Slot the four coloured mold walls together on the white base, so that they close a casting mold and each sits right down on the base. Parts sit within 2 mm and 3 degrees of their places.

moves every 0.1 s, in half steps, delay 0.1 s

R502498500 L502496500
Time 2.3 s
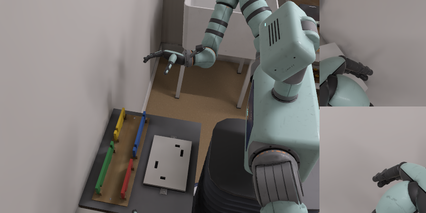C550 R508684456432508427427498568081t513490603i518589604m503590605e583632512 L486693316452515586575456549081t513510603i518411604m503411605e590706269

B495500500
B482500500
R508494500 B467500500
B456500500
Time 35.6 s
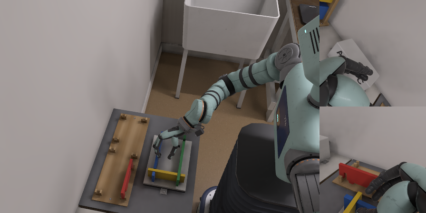C550 R514729388487579441401495515024t513522604i518559605m503558604e585722471 L509693311452515587575456549081t513510603i518411604m503411605e613706264

R401502463505504495500e431458440
R407510463505504495500e439458439
R414516466504504497500t500499500
R435518478
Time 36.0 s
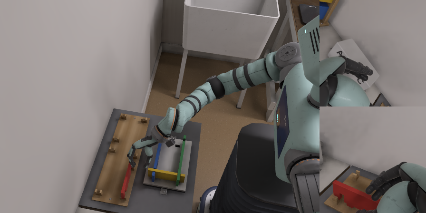C550 R493732379491582444401500517027t513520604i518559605m503559605e568713458 L509693311452515586575456549081t513510603i518411604m503411605e613706264

R461516487502502502500
R483508495
hold
hold
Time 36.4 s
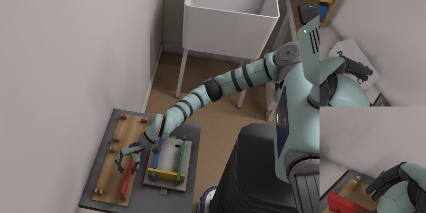C550 R485734376490583445402500518027t513519604i518559605m503559605e563708451 L509693311452515587575456549081t513510603i518411604m503411605e613706264

hold
hold
hold
R502508502
R502520500498500500500
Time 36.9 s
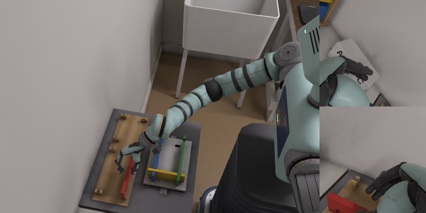C550 R485735376490583445402500518027t513519604i518559605m503559605e564708451 L509693311452515587575456549081t513510603i518411604m503411605e613706264

R502530498
R501536496
R501532496
R502524500
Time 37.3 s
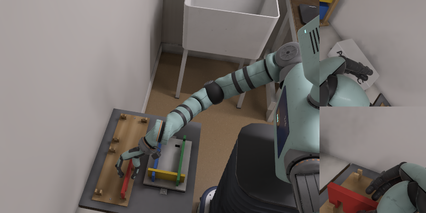C550 R485742375490583444402500518027t513519604i518559605m503559605e565710449 L509693311452515587575456549081t513510603i518411604m503411605e613706264

R502512502
hold
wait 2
Rt500505501i501496501m500496501
Rt501512498i501492499m501493498
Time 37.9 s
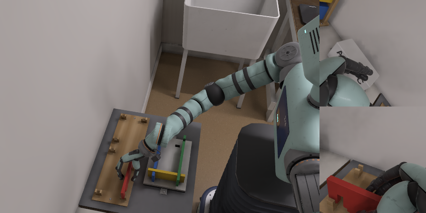C550 R485745375490583444402500518027t513519604i518559605m503559605e566711448 L509693311452515587575456549081t513510603i518411604m503411605e613706264

Rt501514497m501493497
Rt502514496i500492498m500493497
Rt502511497i499493498m500493497
Rt501511496i499493497m500493496
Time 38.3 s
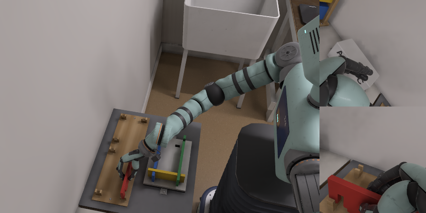C550 R485745375490583444402500518007t514532602i519552605m504552603e566711448 L509693311452515587575456549081t513510603i518411604m503411605e613706264

Rt501513495m500493497
Rm500493497
Rm501493496
hold
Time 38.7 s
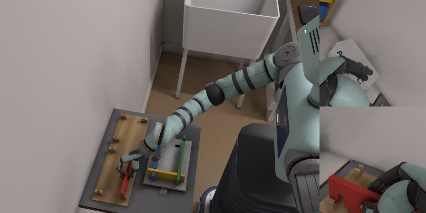C550 R485745375490583444402500518005t514533602i518551604m503550603e566711448 L509693311452515587575456549081t513510603i518411604m503411605e613706264

hold
R502484500
R502470500
R502466502
R503468504500502498500
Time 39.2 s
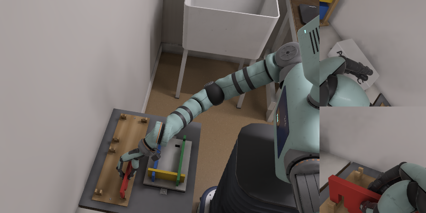C550 R485742375490583444402500518004t514533603i518551604m504550602e565711448 L509693311452515587575456549081t513510603i518411604m503411605e613706264

R502478502
R502490502500500500500
hold
hold
